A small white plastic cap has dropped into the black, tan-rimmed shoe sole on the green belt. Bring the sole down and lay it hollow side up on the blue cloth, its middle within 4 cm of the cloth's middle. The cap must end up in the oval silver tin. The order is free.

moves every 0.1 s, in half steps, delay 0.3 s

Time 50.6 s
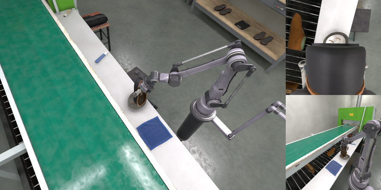C557 R515734407474593524568500573083

R550520420474500472500
R550522420474500472500
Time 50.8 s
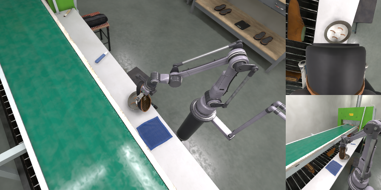C557 R522735397486598514568500573083

R550522420474500472500
R550524418474500474500
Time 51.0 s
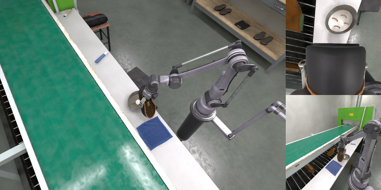C557 R527737388495600504568500573083

R548526420476500474500
R548528422476500474500
